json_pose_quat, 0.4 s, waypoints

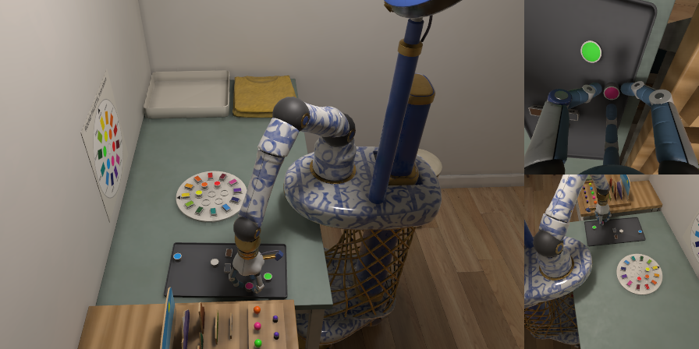R 357 373 36, -1 0 -100, 39 92 0, 34, tips 0 -25 147, 21 12 147, -22 13 147. Base. Camera 347 1234 1262, -3 -74 -67, -100 4 0
{"arm": {"position": [0.357, 0.373, 0.036], "rotation": [0.003, -0.199, -0.980, 0.000], "gripper": 0.034, "thumb": [0.000, -0.025, 0.147], "index": [0.021, 0.012, 0.147], "middle": [-0.022, 0.013, 0.147]}, "base": [0.000, 0.000, 0.000]}

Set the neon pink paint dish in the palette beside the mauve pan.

{"arm": {"position": [0.358, 0.373, 0.026], "rotation": [0.003, -0.200, -0.980, -0.001], "gripper": 0.022, "thumb": [0.000, -0.019, 0.147], "index": [0.016, 0.009, 0.147], "middle": [-0.017, 0.010, 0.147]}}
